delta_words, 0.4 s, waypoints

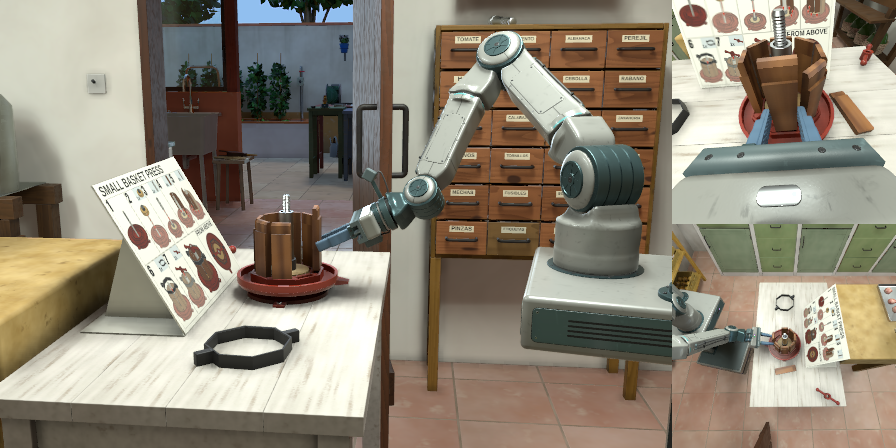R -26 346 1442, -90 43 10, 11 -2 99, 37. Base. Camera 456, 0 21 98, 100 0 0

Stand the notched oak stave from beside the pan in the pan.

R left 4 down 8 away 3 tipnear 1 close 10 B500500500
